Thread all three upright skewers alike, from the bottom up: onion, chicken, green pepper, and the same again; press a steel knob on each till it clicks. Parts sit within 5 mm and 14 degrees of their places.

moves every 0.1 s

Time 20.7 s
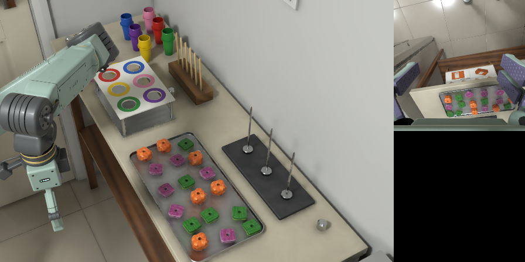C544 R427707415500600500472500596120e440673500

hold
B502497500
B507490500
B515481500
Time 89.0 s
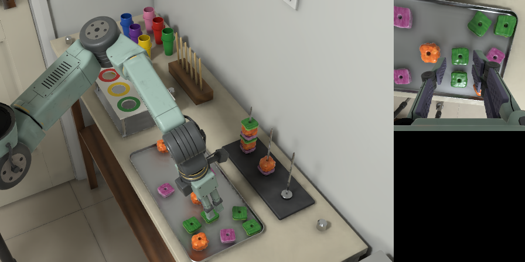C544 R505743441520597514557500418044e446675509

R500519499
R500522499
R500518500
R500512500
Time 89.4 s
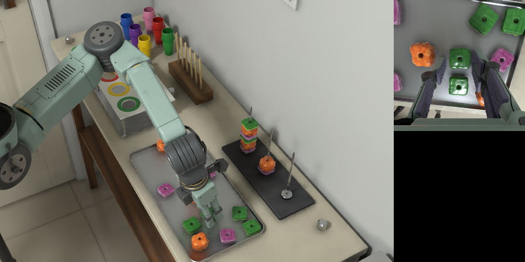C544 R505751441520597514557500418044e447679509

R500507500
R500503500
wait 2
R500500500500500500488
hold
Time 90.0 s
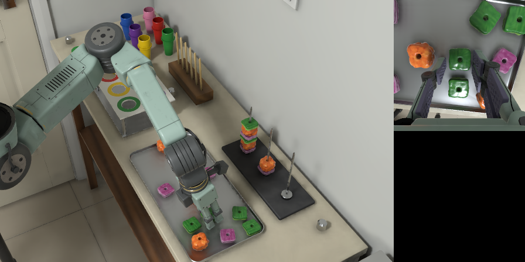C544 R506753441520597514557500418043e447680509

hold
hold
hold
hold
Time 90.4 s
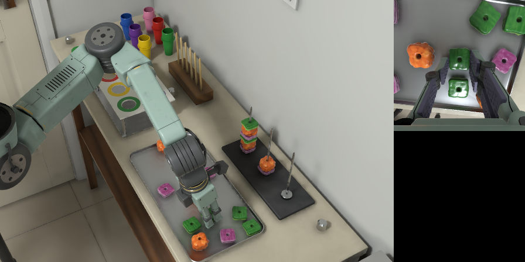C544 R506753441520597514557500418035e447680509

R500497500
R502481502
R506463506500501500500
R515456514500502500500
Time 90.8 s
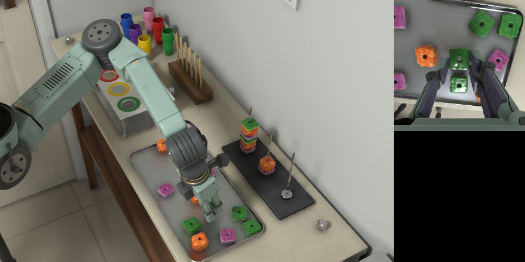C544 R507745442520597513556500417034e446676509

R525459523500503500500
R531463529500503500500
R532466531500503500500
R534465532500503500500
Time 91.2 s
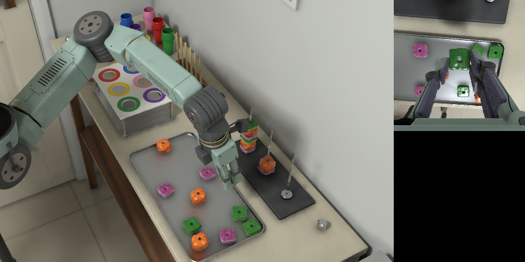C544 R517730452520597512553500415035e443672510

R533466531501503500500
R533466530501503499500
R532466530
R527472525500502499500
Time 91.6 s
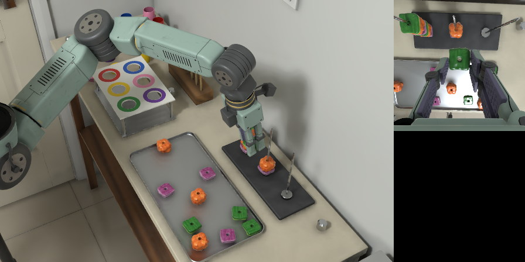C544 R533713467520597511549500413035e445669507

R520480518501502499500
R511489510
hold
hold
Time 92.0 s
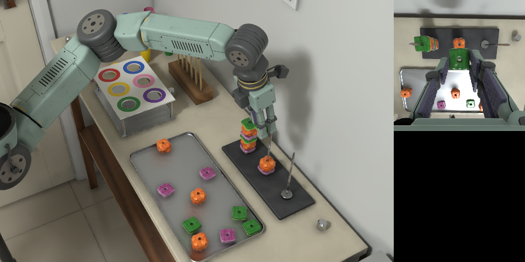C544 R538708472521597511547500412034e446668505

R500501500
hold
hold
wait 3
R508501504
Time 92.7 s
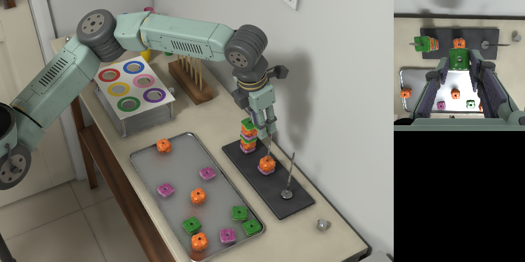C544 R538708472521597512547500412034e446668505

R515501508
R515502508
R509502505
R504503502
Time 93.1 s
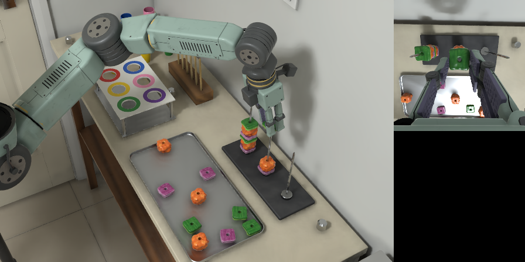C544 R543709474521597511547500412034e449669503

R501505501
R500507501
R500511500
R500520500
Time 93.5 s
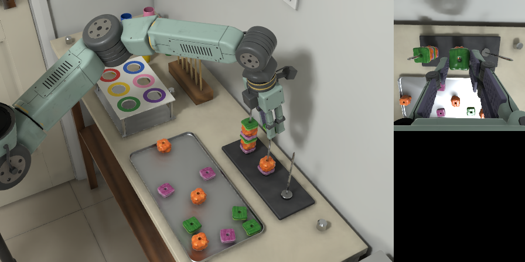C544 R543712475521597512548500412034e449671503

R500530500e501517508
R500541500
R500548500
R499544500
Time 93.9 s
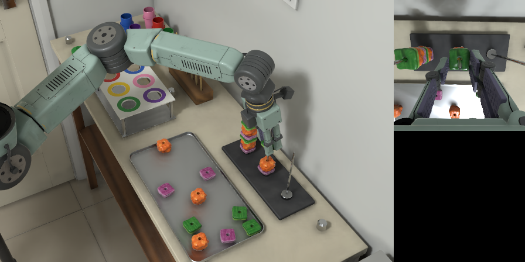C544 R543728475521597512548500412035e450679507

R499535500
R500521500
R500510500
hold
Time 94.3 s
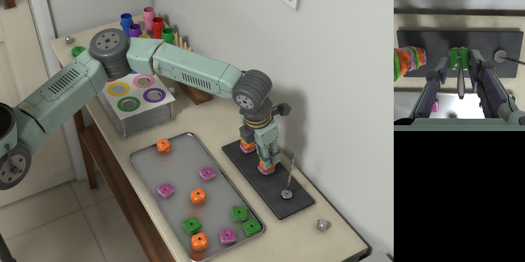C544 R543739475521597512548500412034e450683509

hold
R500500500
hold
R500500500500500500510
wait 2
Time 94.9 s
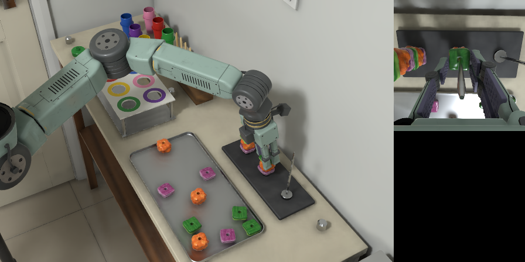C544 R543739475521597512548500412038e450684509

hold
R498499499
R489493493
R480487484500502500500
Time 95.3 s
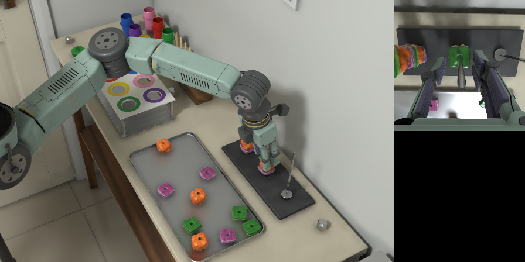C544 R541738473521597512547500412045e449683509

R475492472500507500500
R473502462500512501500
R475508457499514501500
R477509455499514501500
